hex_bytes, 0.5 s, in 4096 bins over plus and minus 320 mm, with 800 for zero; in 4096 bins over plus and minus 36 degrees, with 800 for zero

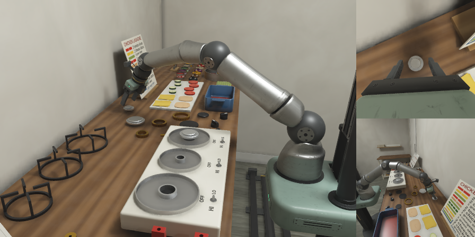R -224 464 1353, -43 87 26, 52 0 85, 68. Base. Camera 518, 0 38 93, 100 -1 0

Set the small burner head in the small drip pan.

7A97F988F800800800614800800800
